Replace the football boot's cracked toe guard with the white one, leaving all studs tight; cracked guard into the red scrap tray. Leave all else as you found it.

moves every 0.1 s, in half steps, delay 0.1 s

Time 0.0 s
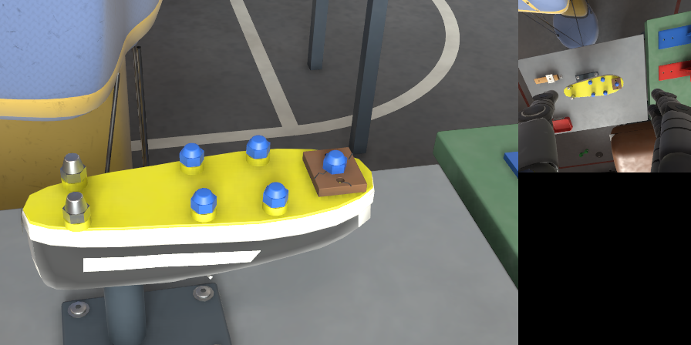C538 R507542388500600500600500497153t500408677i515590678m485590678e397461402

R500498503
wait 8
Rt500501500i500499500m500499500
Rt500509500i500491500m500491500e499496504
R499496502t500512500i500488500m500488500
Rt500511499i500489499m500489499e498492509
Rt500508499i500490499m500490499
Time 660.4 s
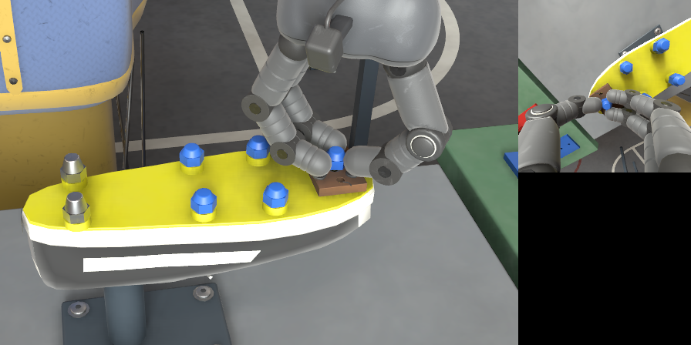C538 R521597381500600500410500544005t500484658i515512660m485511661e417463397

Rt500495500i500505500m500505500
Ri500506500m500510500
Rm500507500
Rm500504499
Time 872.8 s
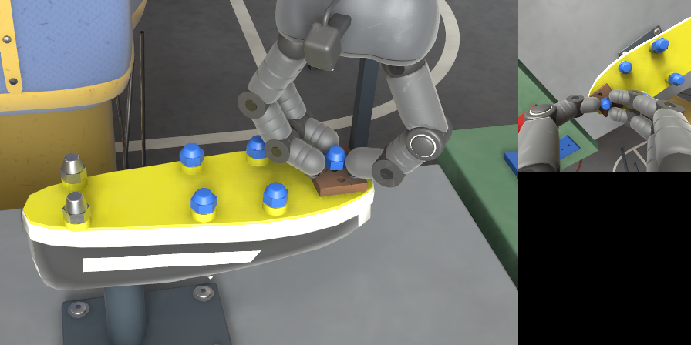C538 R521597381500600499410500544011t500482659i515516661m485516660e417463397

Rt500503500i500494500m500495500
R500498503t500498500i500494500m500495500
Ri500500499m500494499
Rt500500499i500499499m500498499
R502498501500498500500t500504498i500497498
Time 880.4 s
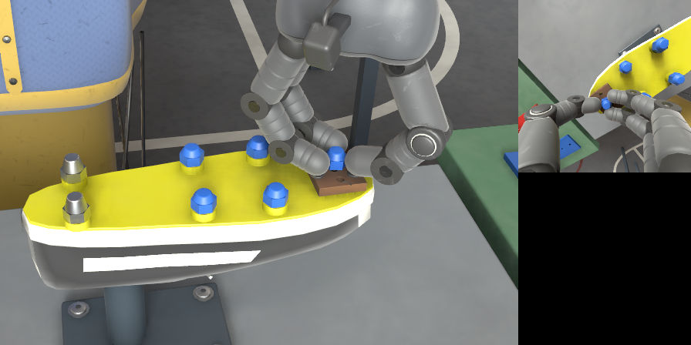C538 R521597381501600500410501544006t500484658i515513660m485510661e416464396

R499498502500498500500t500501498i500499498m500500498
Rt500496500i500505500m500505500
Rt500493500i500509500m500509500
Rt500493501i500509500m500509500
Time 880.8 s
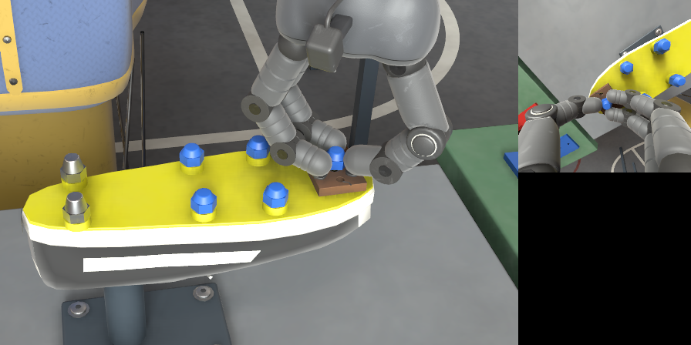C538 R521597381501600500410501543006t500484658i515513660m485512660e416463396

Ri500505500
Rt500499500
hold
hold
hold
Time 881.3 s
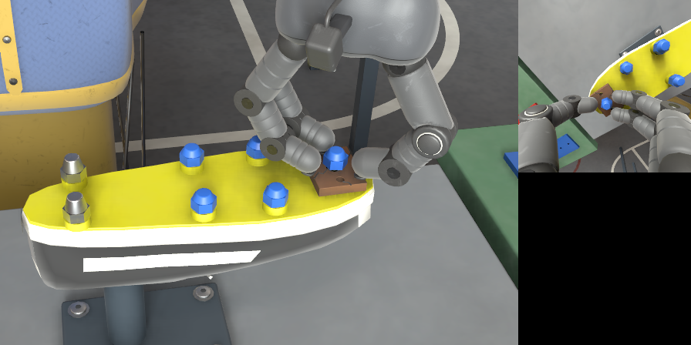C538 R521597381501600500410501543020t500478658i515520660m485521660e416463396

R500498503499504502500
R500498503499510502500t500505500i500496500m500496500
R500498503500508500500i500495500
Rt500505500m500495500
Rt500503500i500495500m500495500
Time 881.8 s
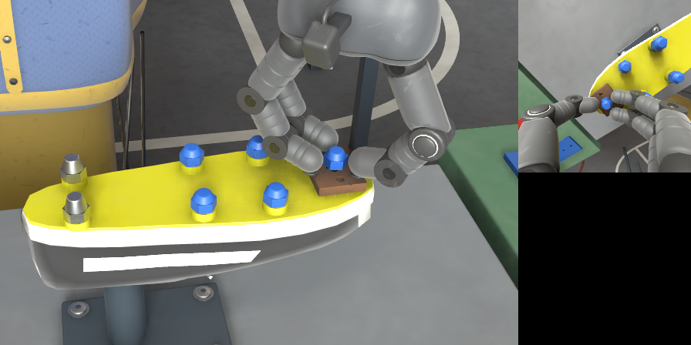C538 R521597381500600499412500547014t500482658i515518660m485519660e417464396

Rt500503500i500495500m500495500
Ri500495500m500495500
Rt500498500i500495500m500495500
Ri500501500m500495500
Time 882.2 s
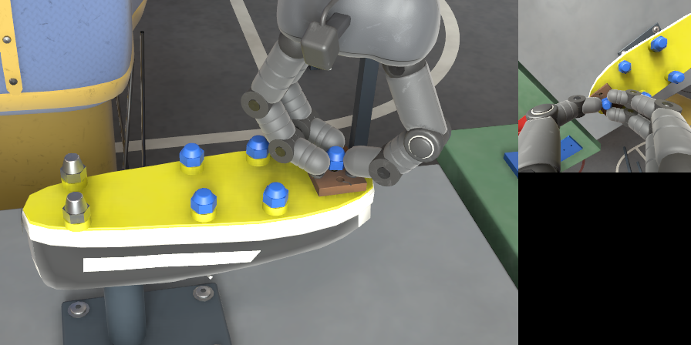C538 R521597381500600500412500547006t500485659i515512660m485513660e416464396

R499500502500498500500i500501500m500495500
R502500501500496500500t500501499i500499499m500500499
R502498501500494500500t500504499i500496499m500499499
R502498501500494500500m500498498
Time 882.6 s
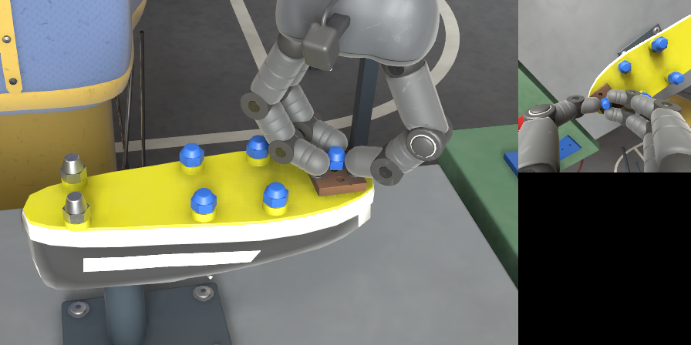C538 R521597381500600500411500545006t500483658i515512660m485511660e416464396

R500498500500496500500t500501499i500499499m500500499
Rt500496500i500505500m500506500
Rt500494501i500509500m500509500
Rt500494501i500509500m500509500
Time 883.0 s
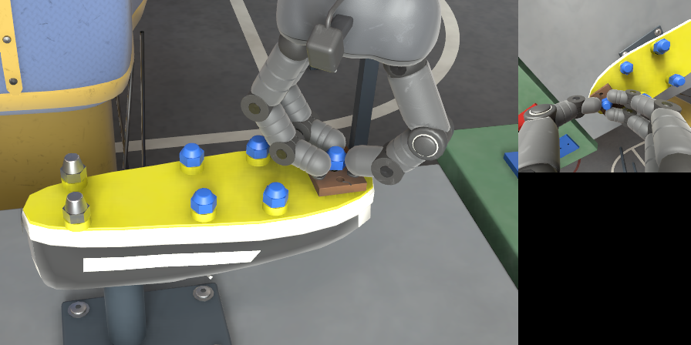C538 R521597381500600500410500543009t500483658i515514660m485514660e417464396

Rm500507500
Ri500502500m500503500
hold
Rm500499500
R500498503
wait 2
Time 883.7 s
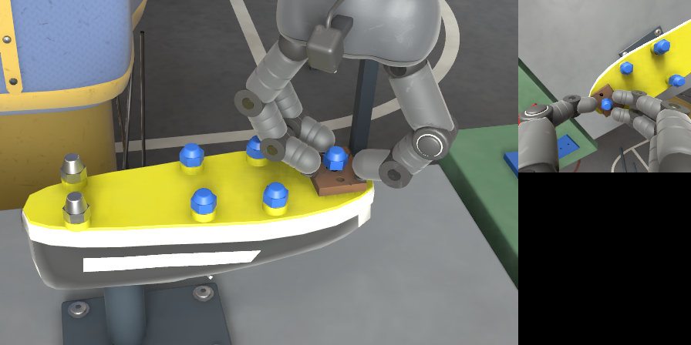C538 R521597380500600500410500543021t500477659i515521660m485521660e417464396

R499498504500504500500
R499498504500508500500t500504500i500496500m500496500
R499498502500508500500t500505500i500495500m500495500
R499498502t500505500i500495500
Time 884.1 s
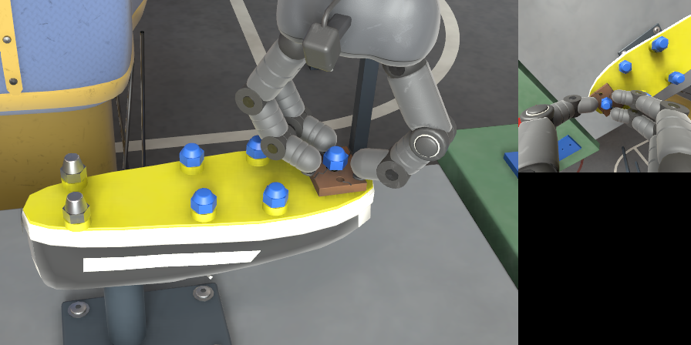C538 R521597381500600500412500547015t500480659i515518660m485518660e416464396

Rt500504500i500495500m500495500
Rt500503500i500495500m500495500
Rt500503500i500495500m500495500
Rt500498500i500495500m500495500
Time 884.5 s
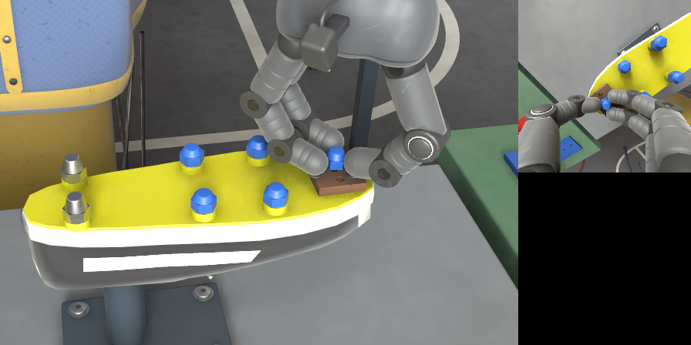C538 R521597381500600500412500547006t500484659i515512660m485512660e416464396

Ri500499500m500495500
R500498503500498500500t500500499m500498500
R502498501500494500500t500503499i500498499m500499499
R502498501500494500500t500505498i500497498m500498498
R500498503500494500500t500503499m500499499
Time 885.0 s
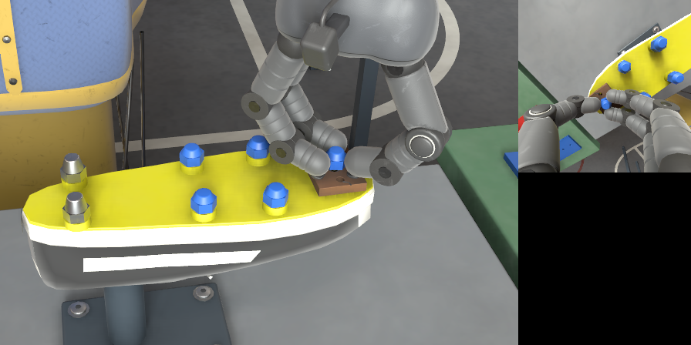C538 R521597381500600500411500545005t500484659i515511661m485511660e416464396

Rt500500499i500499500m500499500
Rt500497500i500501500m500501500
Rt500496500i500503500m500502500
Rt500495500i500504500m500504500
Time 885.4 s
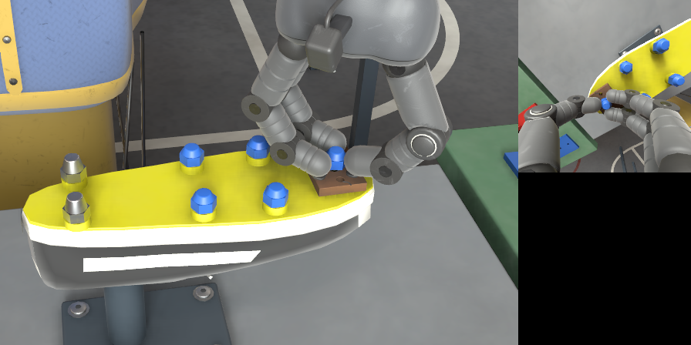C538 R521597381500600500410500543006t500483658i515512661m485511660e416464396

Rt500495500i500505500m500505500
Ri500508500m500509500
Rt500499500i500506500m500507500
hold
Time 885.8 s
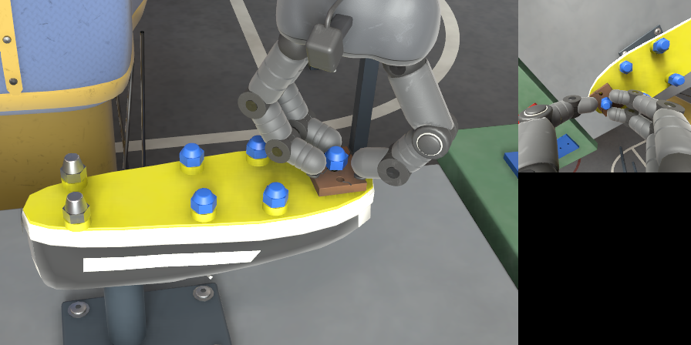C538 R521597381500600500410500543017t500477658i515517660m485516660e416464396

Ri500501500
hold
hold
R500498500500504500500
R500498500500508500500t500505500i500495499m500495499
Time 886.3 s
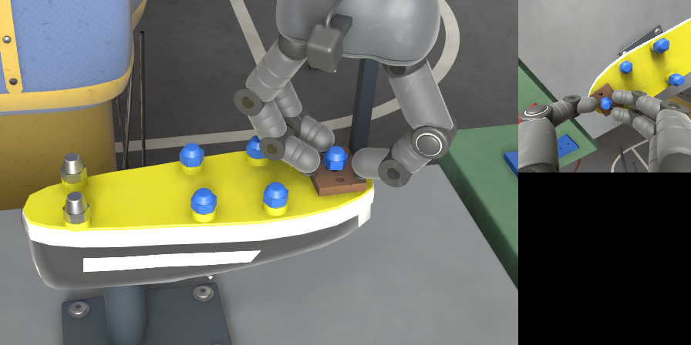C538 R521597381500600500410500543021t500477658i515521660m485521660e416464396

hold
R499498502498504499500t500505500i500495500m500495500
Rt500503500i500495500m500495500
Rt500503500i500495500m500495500
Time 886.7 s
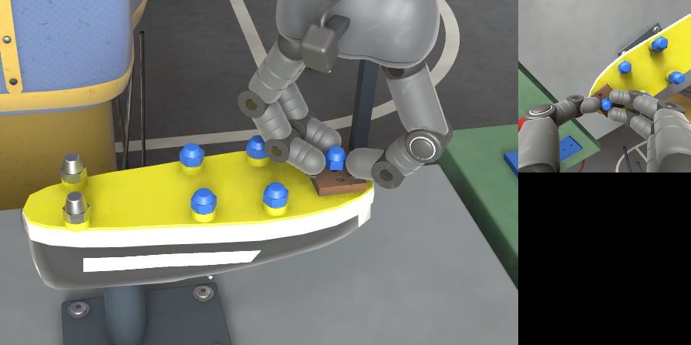C538 R521597380501600500412501547011t500483658i515516660m485516660e416464395

Rt500503500i500495500m500495500
Rt500498500i500495500m500495500
Ri500495500m500495500
R500498503499496502500i500501500m500494500
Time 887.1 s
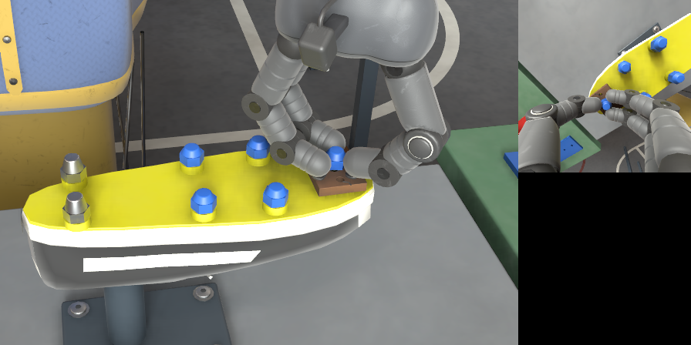C538 R520597381501600500412501547006t500483659i515511660m485512661e416464395

R502498501500494500500t500503499i500499499m500499499
R502498501500494500500t500505498i500498498m500498497
R502500501500494500500t500506498m500498497
Rt500502499i500500499m500500498e508498506
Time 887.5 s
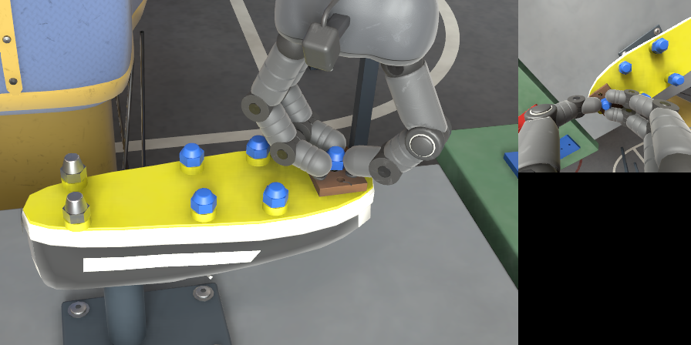C538 R521597381500600500410500543004t500485658i515510660m485511660e416464396

Rt500497500i500506500m500505500
Rt500493501i500509500m500509500
Rt500493501i500509500m500509500
hold
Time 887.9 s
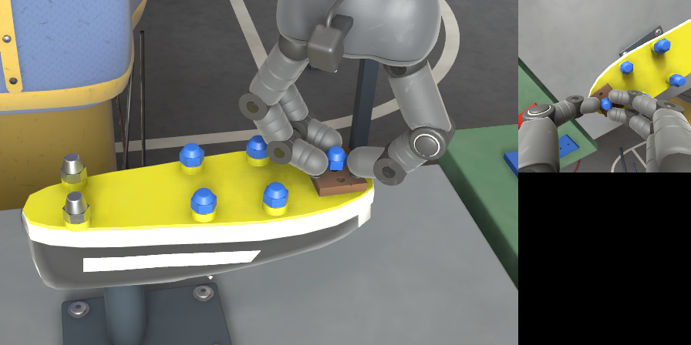C538 R521597381500600500410500543017t500479658i515518660m485519660e417463397

Rt500499500m500502500
hold
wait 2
R499496502500504500500
R499496502500508500500t500505500i500496500m500496500
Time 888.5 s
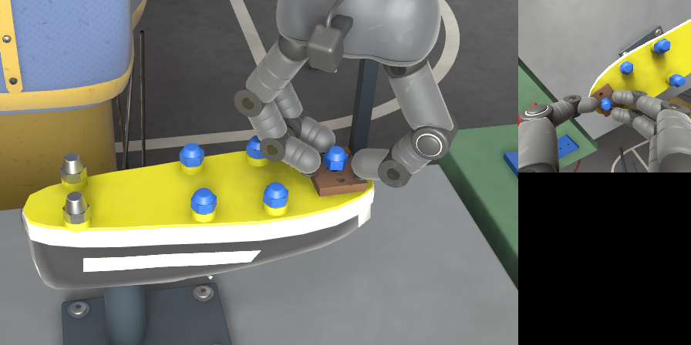C538 R521597381500600500410500543020t500478658i515521660m485521660e417463397

Rt500506500i500495500m500495500
R499498502500504500500i500495500m500495500
Rt500503500i500495500m500495500
Rt500503500i500495500m500495500
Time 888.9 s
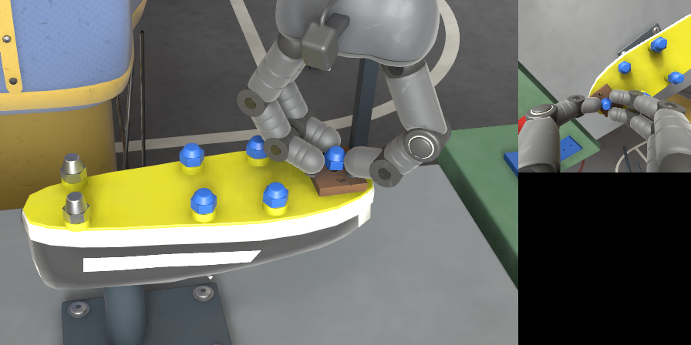C538 R520597380500600500412500547009t500484659i515516660m485515660e416463396

Rt500498500i500495500m500495500
Ri500495500m500495500
Ri500495500m500495500
R500498503500498500500i500499500m500494500
R502498501500494500500t500503499i500500499m500499499
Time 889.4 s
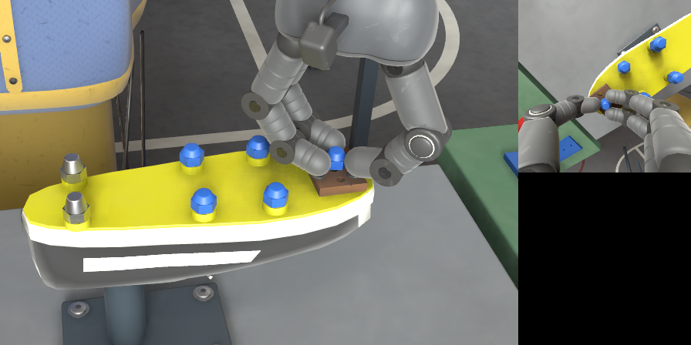C538 R520597381500600500412500547006t500482659i515510660m485511661e416463396

R502498501500494500500t500505498i500499498m500498497
R502498501500494500500t500505498i500498498m500498497
Rt500501499i500500499m500500498
Rt500497500i500506500m500506500
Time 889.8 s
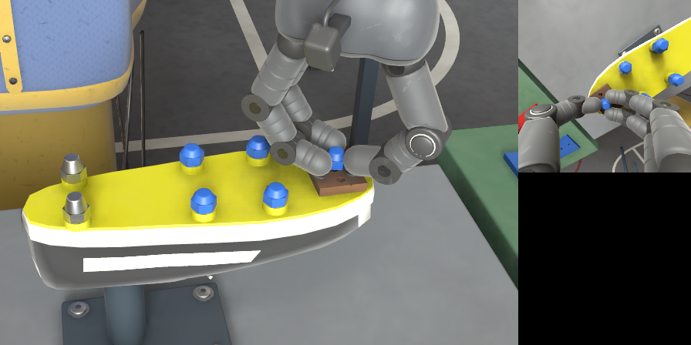C538 R521597381500600500410500543004t500484658i515511660m485511660e417463397

Rt500494500i500509500m500509500
Rt500494501i500509501m500509501
hold
Rm500502500
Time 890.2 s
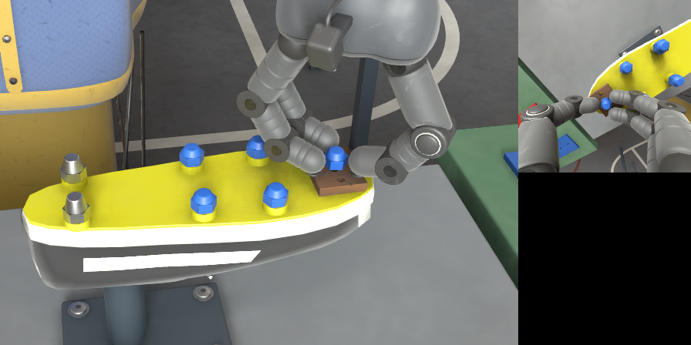C538 R521597381500600500410500543017t500479658i515518660m485519660e417463397

Ri500501500
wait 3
R499500502500504500500
R499500502500508500500t500505500i500496500m500496500
Rt500506500i500495500m500495500
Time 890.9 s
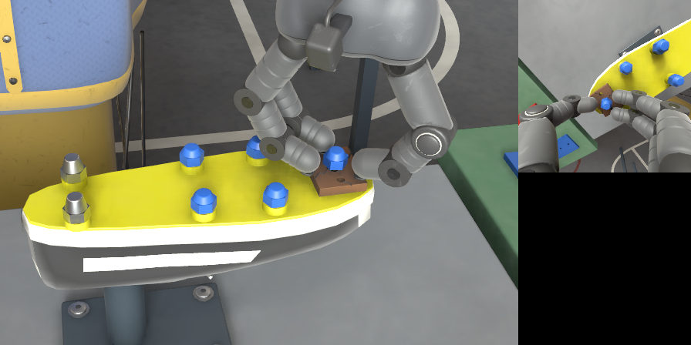C538 R520597381500600500410500545021t500478659i515521660m485520660e416464396

Ri500495500m500495500
R500498503500502500500t500504500i500495500m500495500
Rt500503500i500495500m500495500
Rt500498500i500495500m500495500
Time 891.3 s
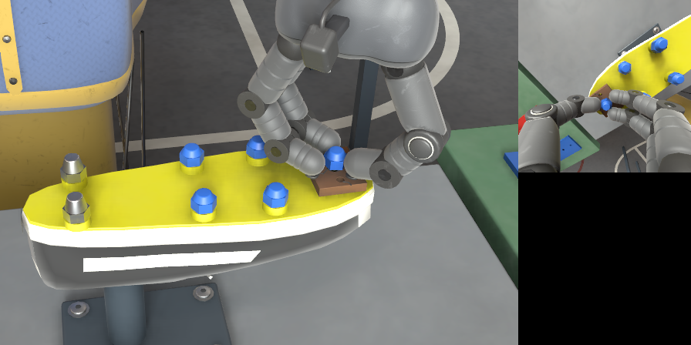C538 R520597381500600500412500547009t500484659i515515660m485514660e416464396

Ri500495500m500495500
Ri500495500m500494500
R502498501500496500500t500501499i500499499m500499499
Rt500504498i500499498m500499498
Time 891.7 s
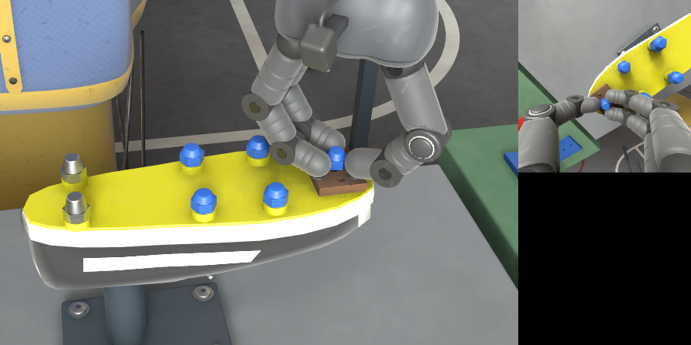C538 R520597381500600500412500547007t500482659i515510661m485511661e416464396

R502498501500494500500t500506497i500498497m500497497
Ri500497498
R500498503499496502500t500501499i500500499m500499499
Rt500497500i500506500m500505499
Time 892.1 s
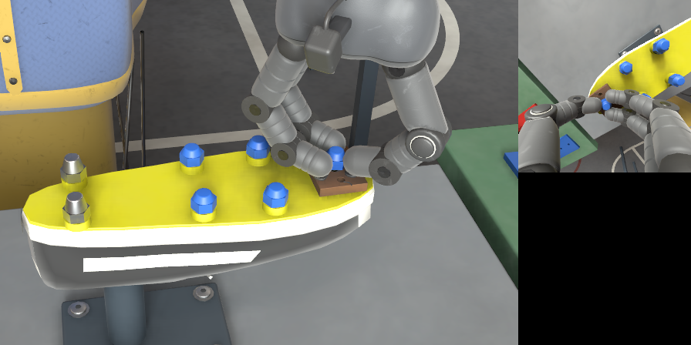C538 R521597381500600500410500543004t500485658i515510659m485511660e416464396

Rt500494501i500510501m500509500
Rt500494501i500509501m500509500
hold
Rm500502500
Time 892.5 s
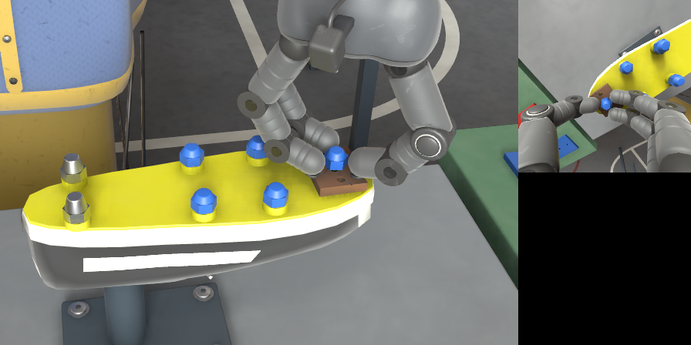C538 R521597381500600500409500543017t500480658i515518660m485518660e417463397

hold
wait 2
R500496500498504499500
R500496500498508499500t500505500i500495500m500496500
R499498502500508500500t500506500m500495500
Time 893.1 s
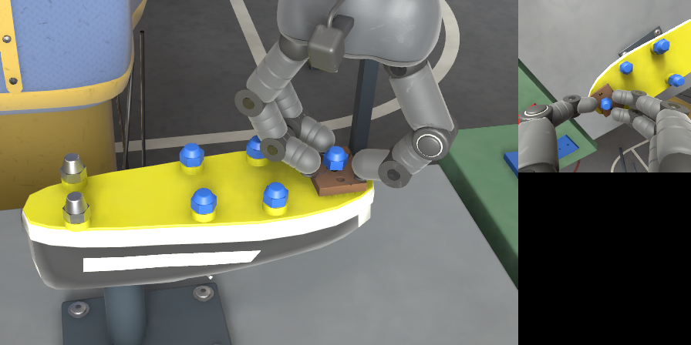C538 R521597381500600499410500544021t500478659i515521660m485521660e417463397

Ri500495500
Rt500504500i500495500m500495500
Rt500503500i500495500m500495500
Rt500503500i500495500m500495500
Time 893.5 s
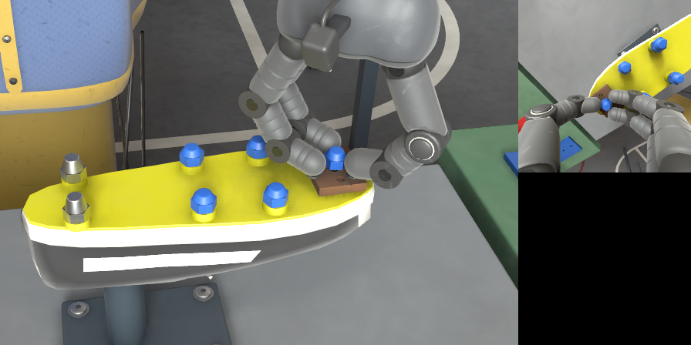C538 R521597380500600500412500547010t500484659i515515660m485516660e417464396

Rt500498500i500494500m500495500
Ri500498500m500495500
R500498503500498500500i500500499m500494499
R502498501500494500500t500502499i500498499m500499499
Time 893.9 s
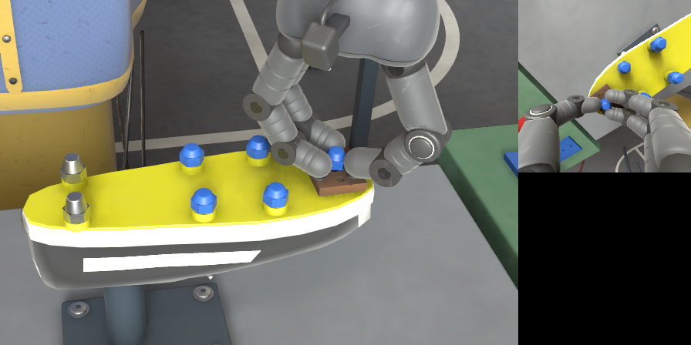C538 R520597381500600500411500546006t500482659i515510661m485511661e417464396

R502498501500494500500t500504498i500497498m500498498
R502498501500496500500t500505498i500496498m500498498
R500498500500496500500t500502499i500500499m500500499
Rt500497500i500506499m500505499
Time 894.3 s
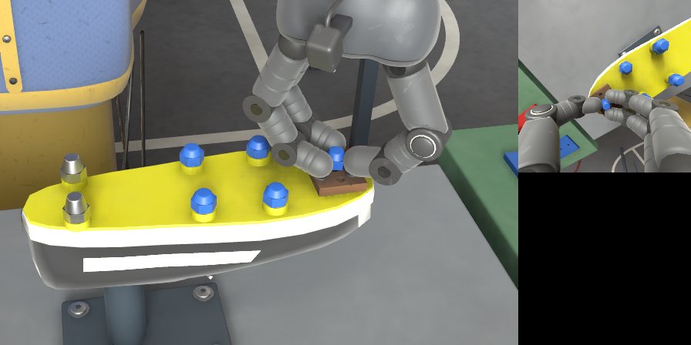C538 R521597381500600500410500543004t500485658i515510660m485512660e417463397

Rt500494501i500510500m500508500
Rt500494501i500510500m500508500
Rt500496500i500506500m500507500
Ri500502500m500503500
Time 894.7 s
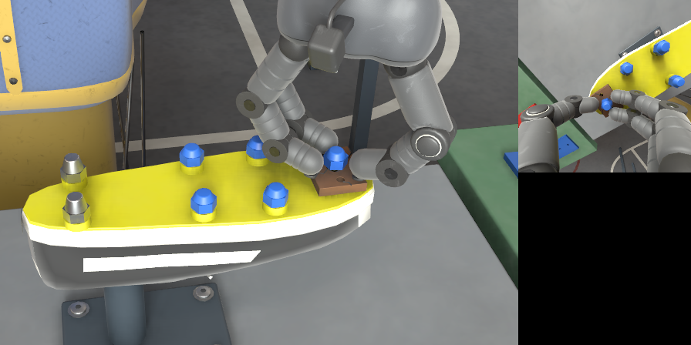C538 R521597380500600500409500542018t500479659i515520660m485519660e417463397

hold
Rm500499500
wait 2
R499498504500504500500
R501498506500508500500t500504500i500496500m500496500
Rt500505500i500495500m500495500
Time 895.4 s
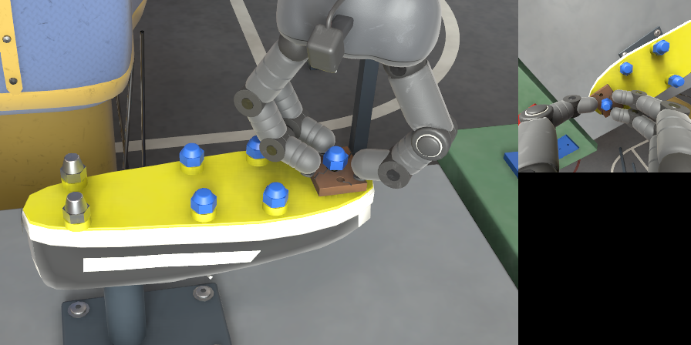C538 R520597381500600500410500544020t500478658i515520660m485520660e417464396

R500498503500504500500i500495500m500495500
Rt500503500i500495500m500495500
Rt500503500i500495500m500495500
Rt500503500i500495500m500495500
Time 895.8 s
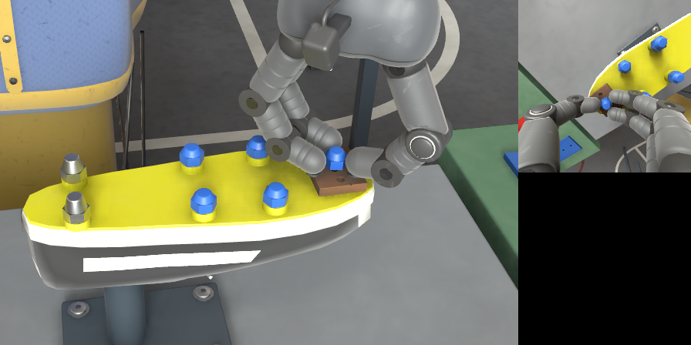C538 R521597381500600500412500547009t500483658i515514660m485514660e417464396

Rt500499500i500495500m500495500
Ri500495500m500500499
R500498503500496500500t500501499i500499499m500499499
R500498503500494500500t500504498i500499498m500499499
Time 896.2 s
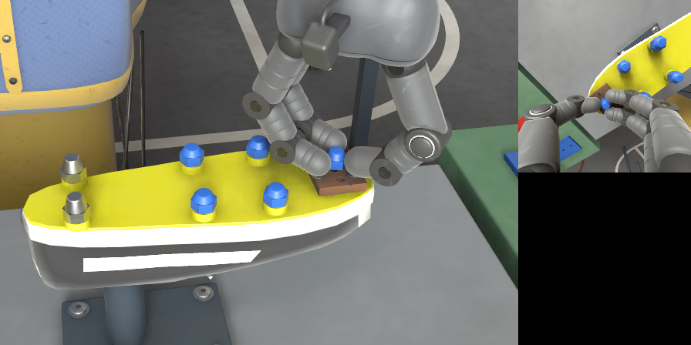C538 R520597381500600500411500546006t500483659i515511661m485511660e417464396

R502498501500494500500t500505498i500498498m500497499
Rt500503499i500498499m500499499
R500496503498498499500t500499500i500499500m500499500
Rt500498500i500501500m500501500
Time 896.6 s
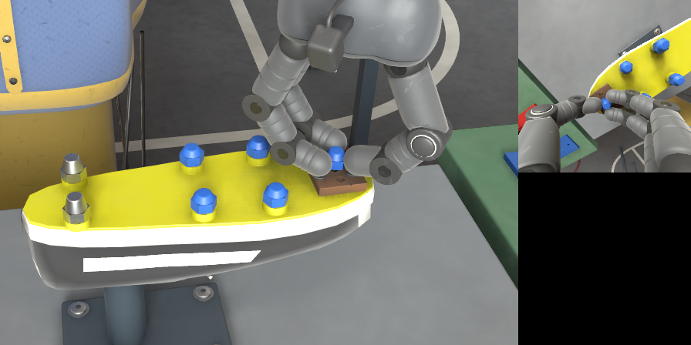C538 R521597381500600500410500543004t500485658i515512660m485511660e417464396

R499498502500498500500t500496500i500502500m500503500
Rt500496500i500503500m500504500
R500498503t500495500i500505500m500505500
Ri500508500m500508500
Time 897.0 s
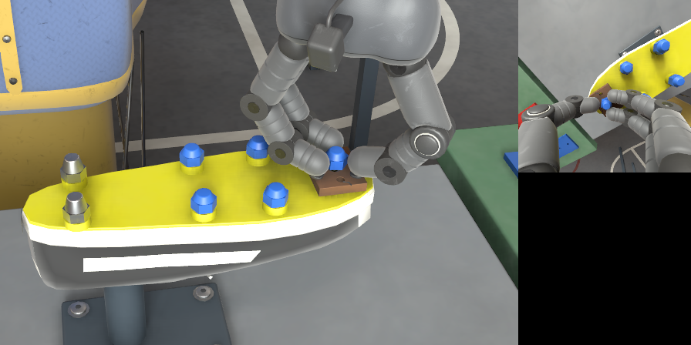C538 R521597381500600500409500542013t500480658i515515661m485515660e417463397

Rm500506500
hold
Ri500501499
hold
R499498502500502500500
